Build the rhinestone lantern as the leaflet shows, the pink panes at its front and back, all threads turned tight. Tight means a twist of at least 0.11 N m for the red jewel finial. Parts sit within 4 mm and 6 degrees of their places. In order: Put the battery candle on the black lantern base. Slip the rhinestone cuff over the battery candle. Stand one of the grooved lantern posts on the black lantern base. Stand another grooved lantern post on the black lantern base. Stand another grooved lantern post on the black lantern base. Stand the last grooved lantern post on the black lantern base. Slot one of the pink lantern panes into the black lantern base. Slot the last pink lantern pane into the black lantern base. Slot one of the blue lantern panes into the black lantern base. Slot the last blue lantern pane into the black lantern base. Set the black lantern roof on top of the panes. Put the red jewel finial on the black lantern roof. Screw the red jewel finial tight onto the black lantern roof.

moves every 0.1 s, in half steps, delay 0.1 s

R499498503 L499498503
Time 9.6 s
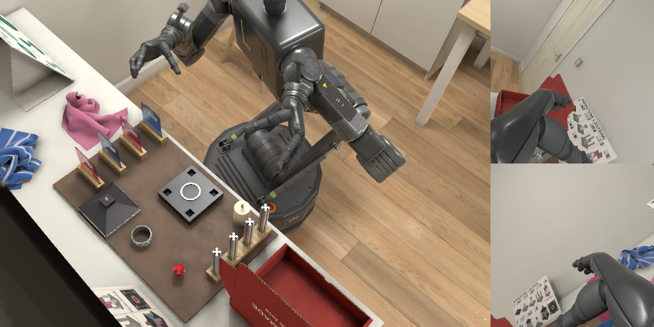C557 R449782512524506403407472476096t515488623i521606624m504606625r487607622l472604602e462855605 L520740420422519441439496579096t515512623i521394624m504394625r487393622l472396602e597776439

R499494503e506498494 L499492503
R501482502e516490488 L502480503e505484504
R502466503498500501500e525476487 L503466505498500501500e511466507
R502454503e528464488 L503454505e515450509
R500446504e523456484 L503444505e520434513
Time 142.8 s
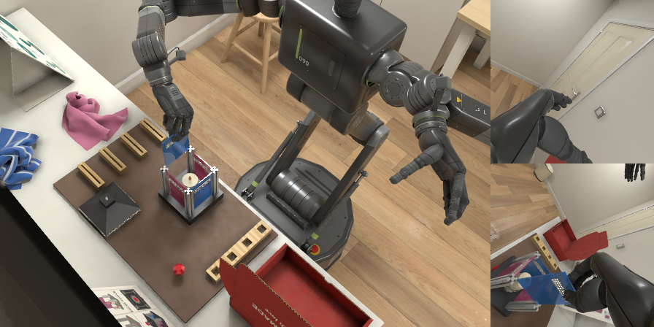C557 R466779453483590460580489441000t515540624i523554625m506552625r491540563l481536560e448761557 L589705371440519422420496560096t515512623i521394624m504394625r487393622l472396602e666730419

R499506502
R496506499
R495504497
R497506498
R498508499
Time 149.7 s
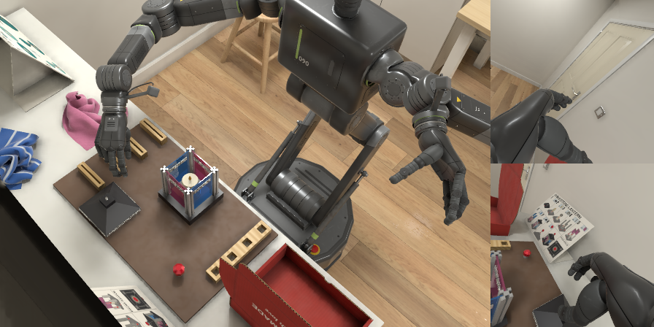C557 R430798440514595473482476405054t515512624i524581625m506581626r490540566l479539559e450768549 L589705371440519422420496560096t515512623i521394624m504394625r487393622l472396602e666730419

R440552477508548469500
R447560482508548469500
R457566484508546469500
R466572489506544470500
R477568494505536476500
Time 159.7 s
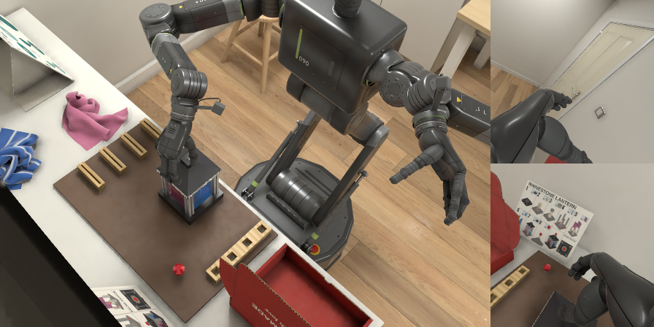C557 R473789426515597481447492416052t515513624i523580625m506581625r490540566l479539559e452760527 L589705370440519422420496560096t515512623i521394624m504394625r487393622l472396602e666730419

R499544404513472536500
R499548408512472538500
R499556411512470538500
R498564416512470538500
R500574424512472538500
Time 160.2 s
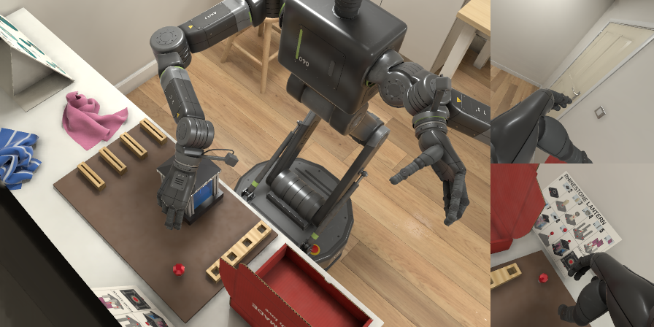C557 R472802402486599495474491404052t515513624i523580625m506581625r490540566l479539559e465759503 L589705370440519422420496560096t515512623i521394624m504394625r487393622l472396602e666729419

R501584432512470538500
R501588447512472535500
R501592464511474533500e565528453
R502582480507480525500
R501562491503488517500
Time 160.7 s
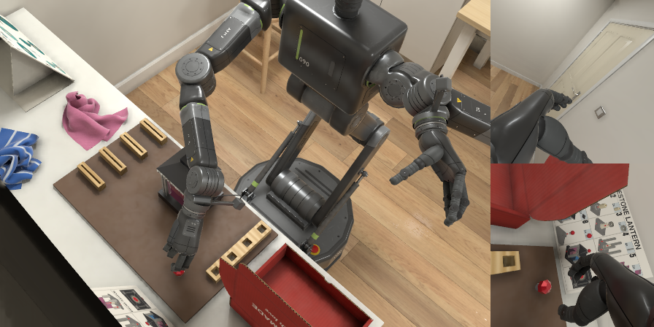C557 R471823388458591499500499400052t515513624i523580625m506581625r490540566l479539559e482765488 L589705370440519422420496560096t515512623i521394624m504394625r487393622l472396602e666729419

R500540500500494507500
hold
R498502503
R499498502500500500500
hold
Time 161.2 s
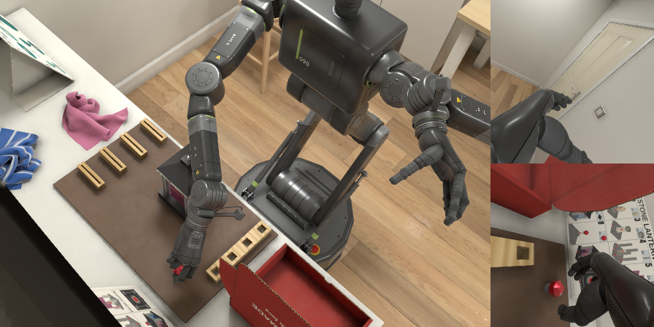C557 R471830387453588498504500400052t515513624i523580625m506581625r490540566l479539559e484768488 L589705370440519422420496560096t515512623i521394624m504394625r487393622l472396602e666729419

hold
R498504503t500503500i500497500m500497500
R498512503t500505500i500495500m500495500
R498522503t500505500m500495500
R499528502t500504500i500496500m500495500
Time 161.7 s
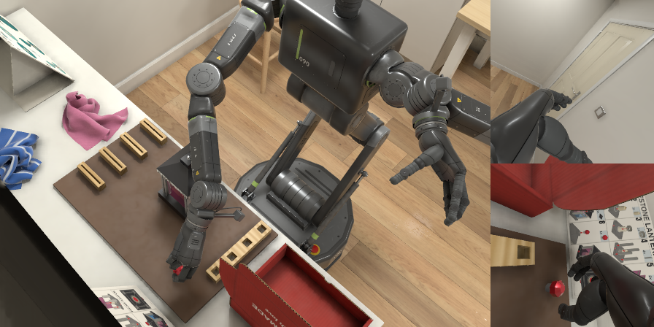C557 R471832387453588498504500400045t515517624i523576625m506577625r490540566l479539559e485769487 L589705370440519422420496560096t515512623i521394624m504394625r487393622l472396602e666729419

R499528502t500504500i500495500m500495500
R502524501t500504500m500495500
R500516503t500504500i500496500m500495500
R499508504t500504500i500496500m500495500
Rt500504500i500496500m500495500
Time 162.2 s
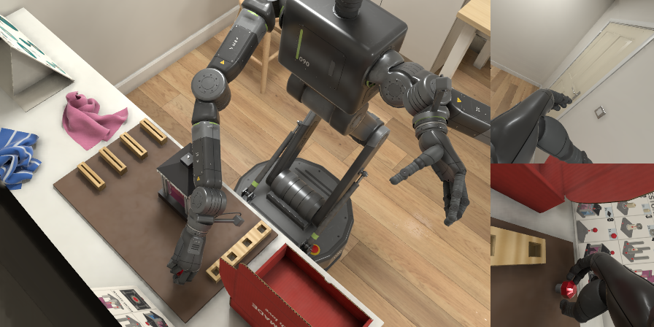C557 R471839387453588498504500400032t515523624i523570625m506569625r490540566l479539559e488772487 L589705370440519422420496560096t515512623i521394624m504394625r487393622l472396602e666729419

Rt500504500i500496500m500495500
R499498502t500505500i500496500m500495500
Rt500502500i501500500m500499500
Rt501510497i500497499m500496498r500500499l500500499
Rt502519495i499493498m500493497r500500497l500500497
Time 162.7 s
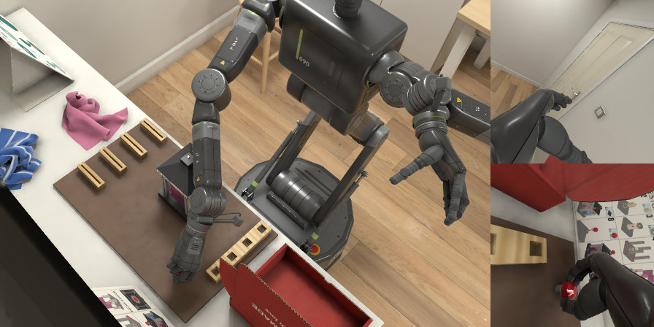C557 R471839387453588498504500400027t515525625i524567625m506565626r490540566l479539559e488772487 L589705370440519422420496560096t515512623i521394624m504394625r487393622l472396602e666729419

Rt502523493i498489497m500489496
Rm499490496r500500497l501501497
Rt502522493i498488496m499488495r500500497l501501498
Rl502498501
Ri499488497m500489496l501498501
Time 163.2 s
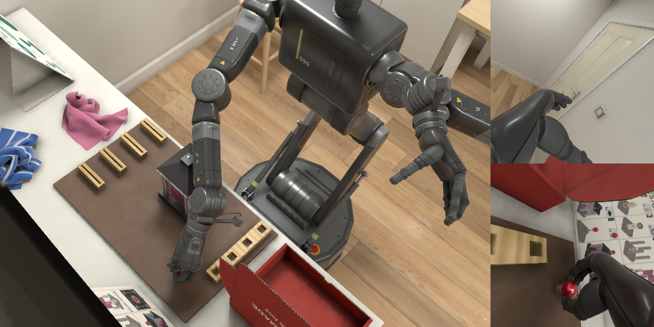C557 R471839387453588498504500400023t515527624i523566625m506564625r490540561l479540555e488772487 L589705370440519422420496560096t515512623i521394624m504394625r487393622l472396602e666729419

R500498503m500490496
Rl501499502
hold
Rl502499502
hold
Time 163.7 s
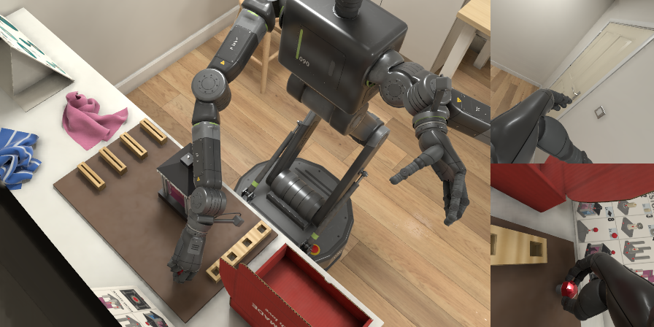C557 R471839387453588498504500400023t515527624i524566625m506564625r490540561l481537558e488772487 L589705370440519422420496560096t515512623i521394624m504394625r487393622l472396602e666729419

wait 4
R500482503
R499462504
R499434512500494500500
R500418524500488500500e438454529
R501408540500484500500
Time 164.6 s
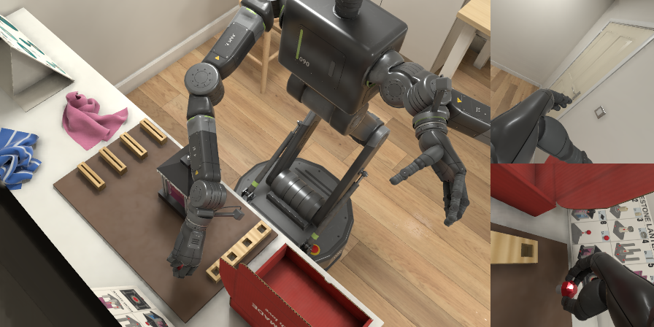C557 R471827389453588496508500400023t515527624i524566625m506564625r490540561l481537558e479767491 L589705370440519422420496561096t515512623i521394624m504394625r487393622l472396602e666729419

R502408556500482500500
R503412568500480500500
R505418577501480498500
R507424581501480498500e439456572
R507428583501480498500e446454572
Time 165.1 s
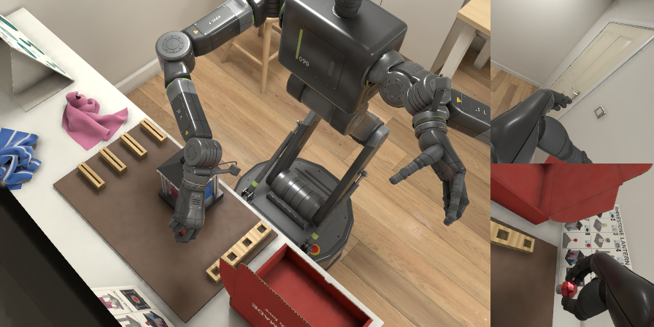C557 R472806405455588488525499403023t515527624i524566625m506564625r490540561l481537558e461755508 L589705370440519422421496561096t515512623i521394624m504394625r487393622l472396602e666729419

R505432587503480500500
R505434589503480500500
R506434592501480498500
R506436592501480498500
R505440594501480498500
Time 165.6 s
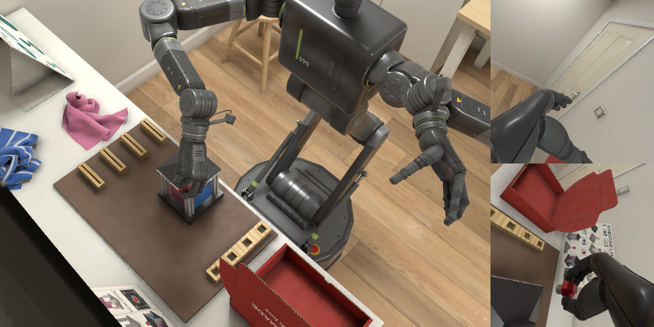C557 R474789428457588480542500409023t515527624i524566625m506564625r490540561l481537558e450746529 L589705370440519422421496561096t515512623i521394624m504394625r487393622l472396602e666730419

R504446591501482498500
R504460584500484500500
R505478569502488501500e491484567
R502500546503492500500
R501514523
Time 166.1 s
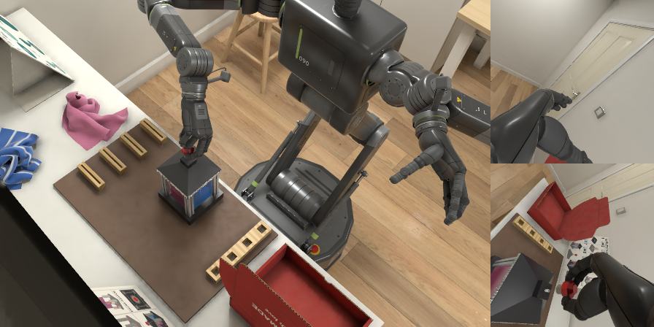C557 R475781446460588475553500415023t515527624i524566625m506564625r490540561l481537558e447742548 L589705371440519422420496561096t515512623i521394624m504394625r487393622l472396602e666730419

R499516509
hold
hold
hold
R497502498500500493500
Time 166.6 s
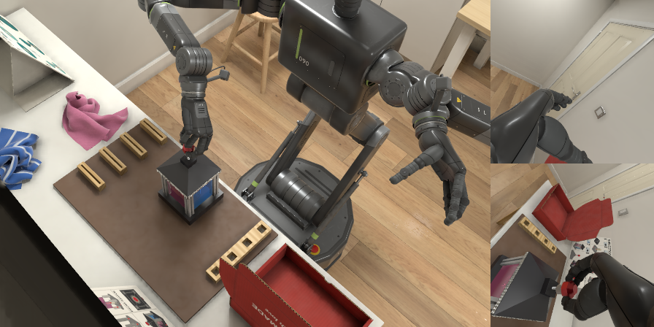C557 R475783447460588476553501415023t515527624i524566625m506564625r490540561l481537558e447743549 L589705370440519422420496560096t515512623i521394624m504394625r487393622l472396602e666730419

R493504495502500487500
R493504495504500488500
R494504498503500492500
R497504500
R499504502
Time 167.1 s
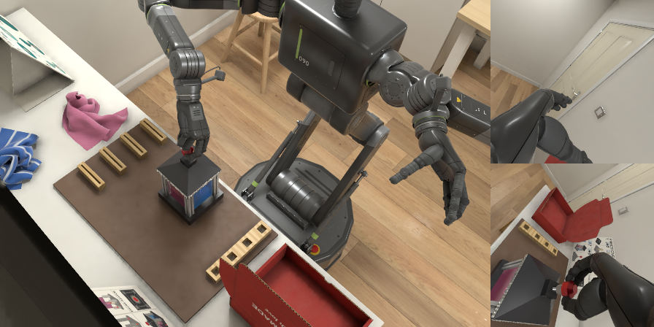C557 R474785446467592478553498415023t515527624i524566625m506564625r490540561l481537558e447744548 L589705370440519422420496560096t515512623i521394624m504394625r487393622l472396602e666730419

R499506502
R499506502
R499506502
R499506502
R499506502
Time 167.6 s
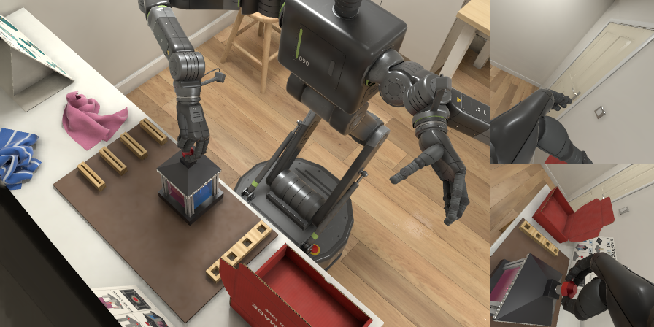C557 R475787446467592478553498415022t515528624i524566625m506564625r490540561l481537558e447745548 L589705371440519422420496560096t515512623i521394624m504394625r487393622l472396602e666730419

R499504502498500499500
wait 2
Rt502517495i499491498m500492497l500499501
Rt501506499i500497499m500497499
Rt500499500i500501500m500501500l500501500
Rt500499500m500501500l500501499
Rt500499500i500502500m500502500
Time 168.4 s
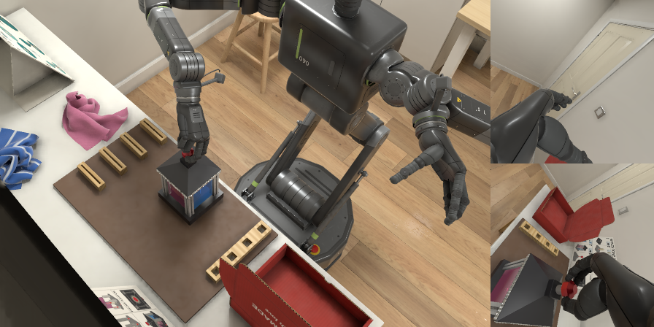C557 R475787446467592477553498415027t514525624i524568625m506566625r490540561l480537558e446746549 L589705371440519422420496560096t515512623i521394624m504394625r487393622l472396602e666730419

Rt500498500i500502500m500502500l501500500
Rt500495500i500506500m500507500r500500501
Rt501491500i499509500m500511500r500500502l500501501
hold
Rr500500502
Rt500499500i500501500r500500502l500501500
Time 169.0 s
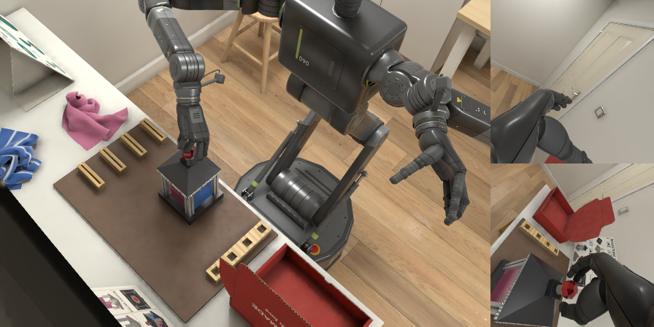C557 R475787446467592477553498415046t515516624i524578625m506577625r490540563l479538559e446746549 L589705371440519422420496560096t515512623i521394624m504394625r487393622l472396602e666730419

Rr500500502
Rr500500502l500501501
hold
R499498502r500500502
hold
R499498502502496501500
R498498503507480500500
R496498502514460498500
R494496501518438498500
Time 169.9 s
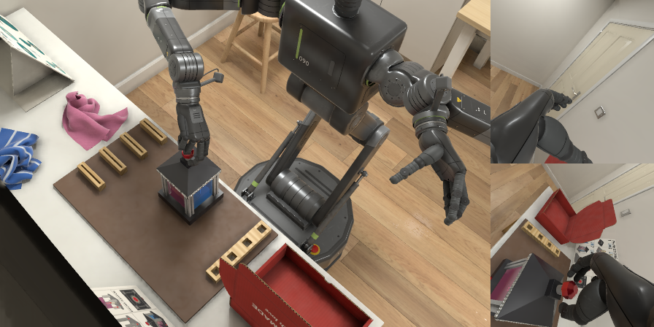C557 R475787447469592477561501421046t515516624i524577625m506577625r491540566l479539560e447745548 L589705371440519422420496560096t515512623i521394624m504394625r487393622l472396602e666730419

R496494502523422499500
R499496502527412504500
R499496502527404510500
R500498503526400516500e523482401
R500498503523398519500
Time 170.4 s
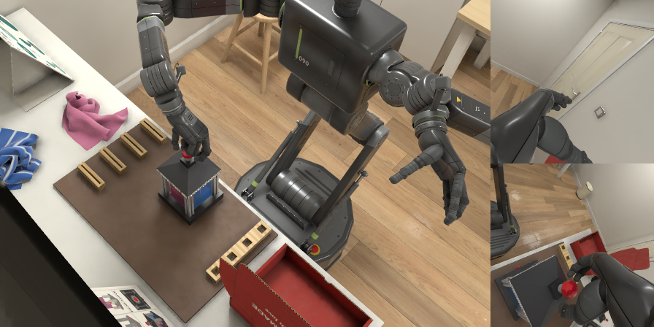C557 R474787447482596480597515484046t515516624i524577625m506577625r491540566l479539560e450744530 L589705371440519422420496560096t515512623i521394624m504394625r487393622l472396602e666730419

R502498504520398527500
R501496506515400530500e533474425
R498496506508400527500
R497498508504398522500e520462468
R494500508501406513500e512460484
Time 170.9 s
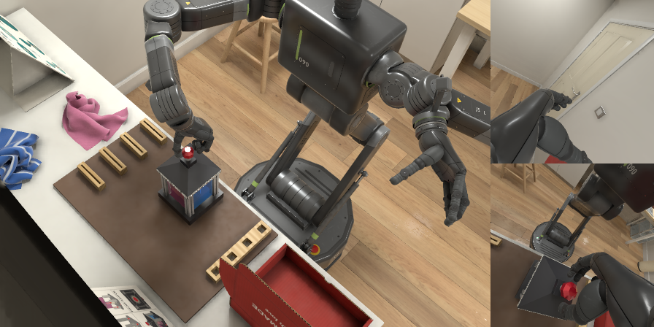C557 R475787447480595474567532567046t515516624i524577625m506577625r491540566l479539560e457738514 L589705370440519422420496560096t515512623i521394624m504394625r487393622l472396602e666729419

R494498505501418506500e510462493
R495500504502438501500e508470496
R498498503499458502500
R499498502500478500500
R499498502500492500500
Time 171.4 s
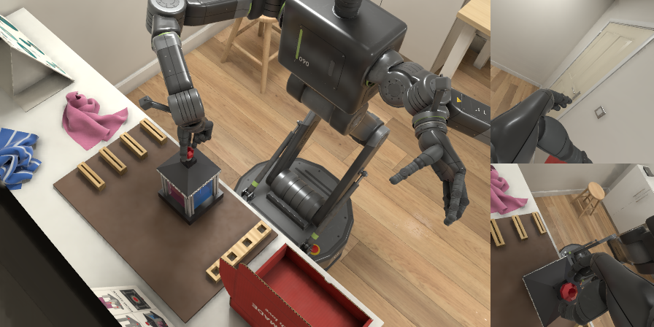C557 R474787448493594466517534592046t515516624i524577625m506577625r491540566l479539560e458732513 L589705370440519422420496560096t515512623i521394624m504394625r487393622l472396602e666729419

hold
hold
R498498503500500500500t501508500i497491500m498491500
Rt501511500
Ri498491500m499491500
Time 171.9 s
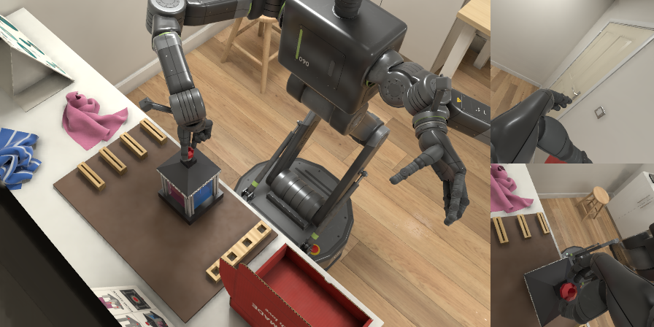C557 R474786448494594467516534593033t516523624i521571626m504571625r491540566l479539560e458732513 L589705370440519422420496560096t515512623i521394624m504394625r487393622l472396602e666729419

Rt501506500i500495500
Rt501506500i500496500
Rt501509499i500494499m500496499
Rt501511498i500492498m500495499
Rt501512497i500491497m500494498
Rt501514496i499491497
Rt501515496i499490497
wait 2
R502500501500524500500
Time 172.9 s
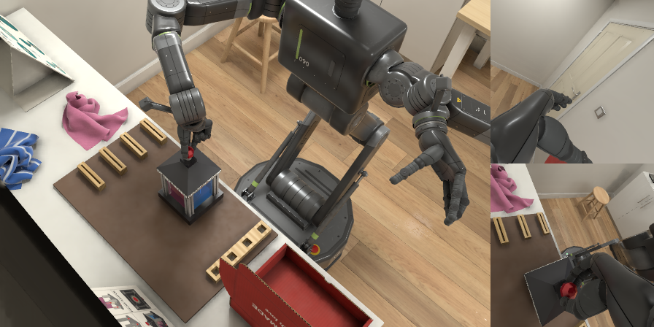C557 R474786448494594466516534593025t516526625i521567625m504566625r491540566l479539560e458731513 L589705370440519422420496560096t515512623i521394624m504394625r487393622l472396602e666729419

R504500501500550500500
R504500501500580500500e499500502
R506500499500602500500
R504500498500614500500e494498513
R504500498500616500500
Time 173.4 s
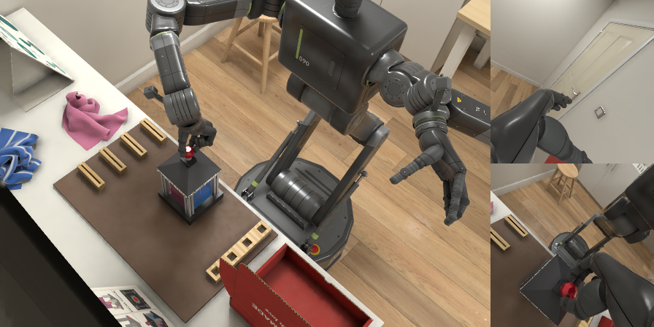C557 R475786447475594476567534566025t516526625i521567625m504566625r491540566l479539560e457732514 L589705370440519422420496560096t515512623i521394624m504394625r487393622l472396602e666730419

R502500497498616499500e488496524
R502502497498616499500
R501500496500614500500e490484527
R499500494500616500500
R496502495498616499500
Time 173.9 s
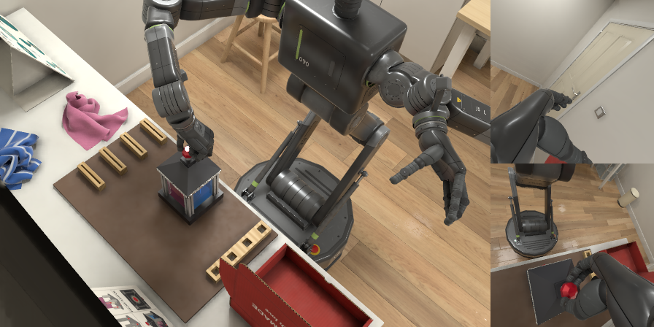C557 R475786447466594510591535476025t515526625i521566625m504566625r491540566l479539560e455729521 L589705371440519422420496560096t515512623i521394624m504394625r487393622l472396602e666729419

R495502497498614499500e494474530
R492502497500616500500
R492502497500616500500e504458522
R493502500499614502500e508456516
R492502501499616502500
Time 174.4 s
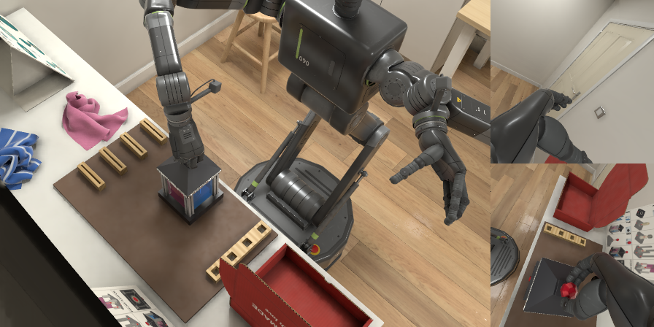C557 R475786446491594533526534410025t515526625i521566625m504566625r491540566l479539560e455720527 L589705370440519422420496560096t515512623i521394624m504394625r487393622l472396602e666730419

R490502503500616500500
R490502503500616500500e522454493
R491502506502616501500e526454484
R493502507502616501500e529458476
R494502508502616501500e530464472
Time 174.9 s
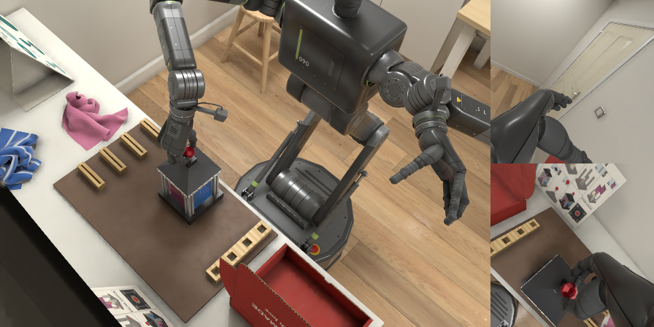C557 R474786446525594525436535432025t515526625i521566625m504566625r491540566l479539560e460710525 L589705371440519422420496560096t515512623i521394624m504394625r487393622l472396602e666730419

R495502511502616501500e532468469
R495502511502614501500
R497502510502614501500
R499502512502616501500e529486462
R500502510502614501500e529488462
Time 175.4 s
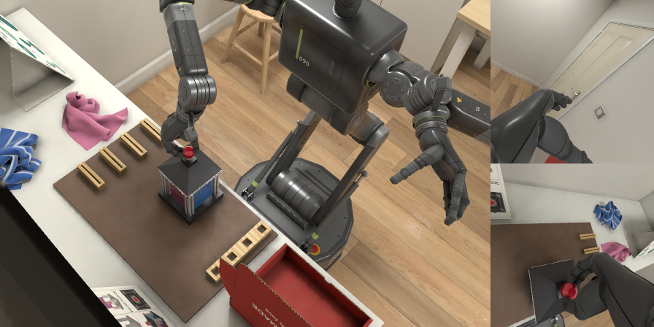C557 R474786447534594491408535520025t515526625i521566625m504566625r491540566l479539560e467704518 L589705371440519422420496560096t515512623i521394624m504394625r487393622l472396602e666729419

R501502508503600500500e523494467
R503502507503584500500e509510477
R503502507503558500500e495520487
R501502506503536500500
R499502504501518498500
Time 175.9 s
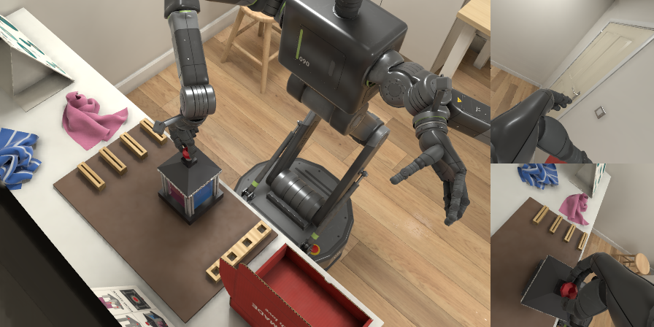C557 R474786447519594472446534577025t515526625i521566625m504566625r491540566l479539560e469705513 L589705370440519422420496560096t515512623i521394624m504394625r487393622l472396602e666729419

hold
hold
hold
Rt500501500i500499500m500501500
Rt499500500i500499500m500499500
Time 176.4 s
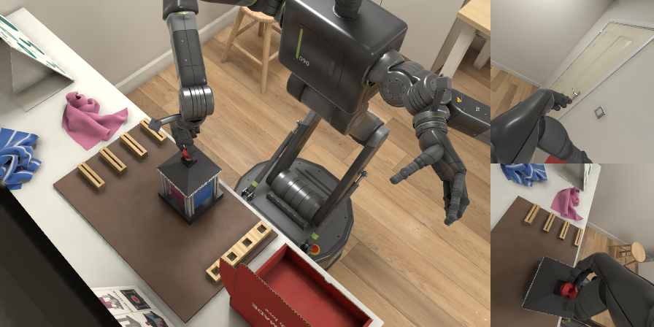C557 R474787447518594470450535579028t515524625i521567625m504566625r491540566l479539560e468706513 L589705371440519422420496560096t515512623i521394624m504394625r487393622l472396602e666729419

Rt500499500i500501500m500501500
R500500503t500499500i500502500m500502500
Rt500499500i500503500m500503500
R499498502502496501500t500498500i500503500m500503500
R497498500500476500500t500493499i500508500m501508500
R497496498500452500500i501507500m501508500
R497498498500420500500i502505500m502506500
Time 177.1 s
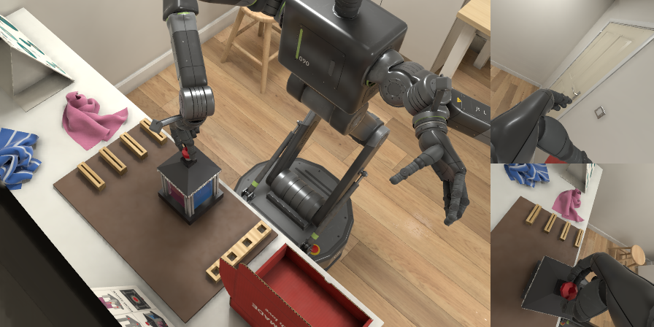C557 R474787447521594473442534574040t515519625i522574626m504573625r491540566l479539560e468706514 L589705370440519422420496560096t515512623i521394624m504394625r487393622l472396602e666729419

R495498497500398500500e484504523
R496498495500386500500
R499498494499384502500e478510531
R501500496498386499500
R502500494498386499500e475518531
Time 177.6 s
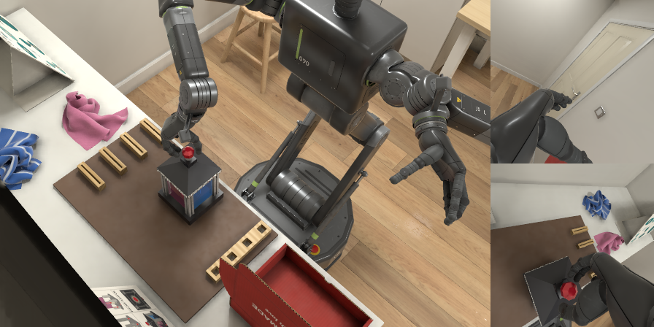C557 R474787446534594501406534497046t515516624i523577626m506577625r491540566l479539560e462709521 L589705370440519422420496561096t515512623i521394624m504394625r487393622l472396602e666730419

R503498495500384500500
R504498498499386502500
R506500499498384499500e477532523
R506500499498384499500
R506498502500386500500
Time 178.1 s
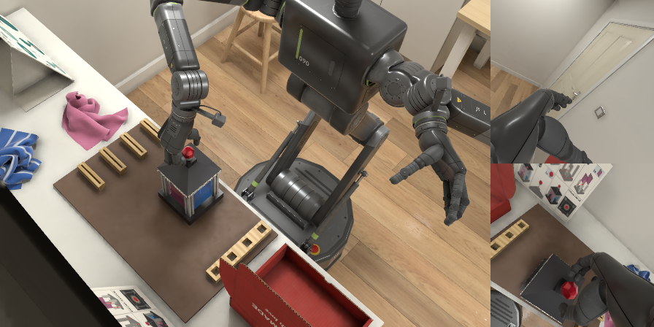C557 R475787446517594530454535418046t515516624i523577626m506577625r491540566l479539560e456716527 L589705370440519422420496561096t515512623i521394624m504394625r487393622l472396602e666730419

R506498502500384500500e485540504
R507498505500384500500
R505500506498384499500
R504500508498384499500e496538482
R503500507500384500500e503526475
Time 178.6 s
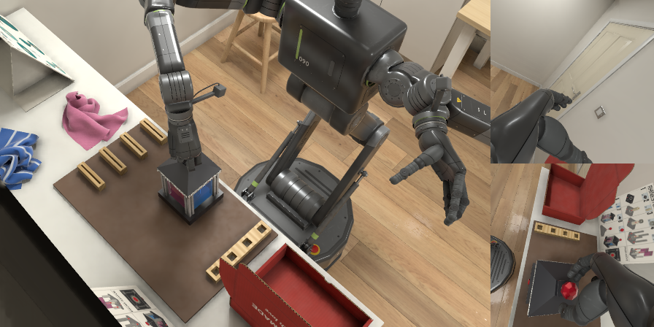C557 R475787447483594530547534419046t515516624i523577626m506577625r491540566l479539560e453727525 L589705370440519422420496560096t515512623i521394624m504394625r487393622l472396602e666730419

R504498508500384500500
R503500510500382500500
R499500512500384500500e509520470
R496500509500384500500e512512469
R496498509500386500500e512506472
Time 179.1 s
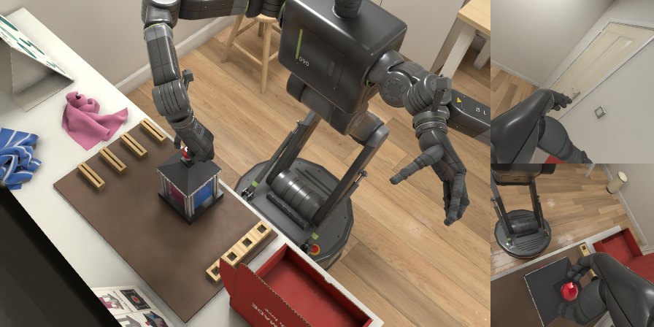C557 R475787447465594501594535498046t515516624i523577626m506577625r491540566l479539560e455732518 L589705370440519422420496560096t515512623i521394624m504394625r487393622l472396602e666730419

R494498508500384500500e514502470
R494498508500386500500e512500476
R494498505500388500500e510498483
R494498505500400500500e506500487
R495498504500418500500e505496493
